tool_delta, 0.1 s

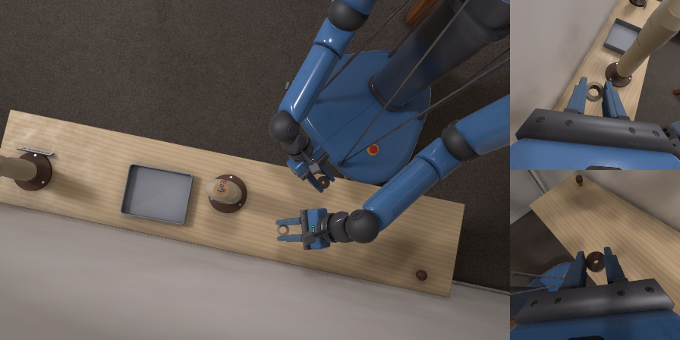R 189 1270 77, 52 64 -56, -73 0 -68, 32. L 73 1194 -51, -76 65 -6, -8 0 100, 29. Base. Camera 1389, 0 100 9, 100 0 0

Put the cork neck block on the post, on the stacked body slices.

R500500500500500500485 L546522497494501505484
